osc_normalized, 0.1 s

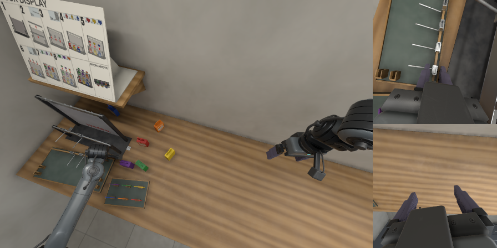R 391 -348 306, 0 0 -100, 0 -100 0, 94. L 389 488 54, 6 47 -88, 99 -14 0, 26. Head 4 62. Camera 224 4 826, 47 3 -88, 7 -100 0

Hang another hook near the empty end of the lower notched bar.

[0.000, 0.000, 0.000, 0.000, 0.000, 0.000, -1.00, 0.000, 0.000, 0.000, 0.000, 0.000, 0.000, 0.45, 0.000, 0.000]
